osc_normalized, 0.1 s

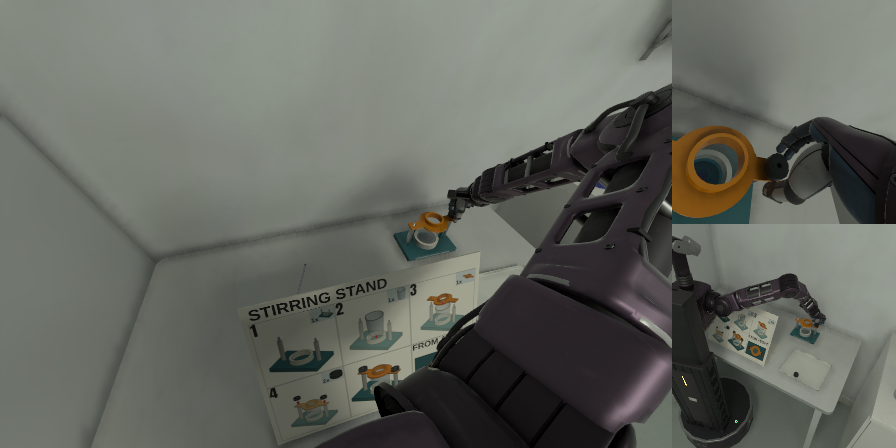R 367 -600 127, 0 0 -100, 73 -69 0, 37, tips 13 14 105, 20 64 106, 5 63 106, -9 34 48, -18 35 43. Base. Head -30 46. Camera 120 -44 591, 60 -35 -72, -50 -87 0

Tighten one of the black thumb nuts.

[-0.002, -0.001, 0.000, 0.000, 0.000, 0.000, -0.19, 0.000, 0.000, 0.000, 0.000, 0.000, 0.000, 0.000, 0.000, 0.000, 0.000, 0.000, 0.010, -0.003, 0.001, 0.006, 0.000, 0.000, 0.000, 0.000, 0.000]
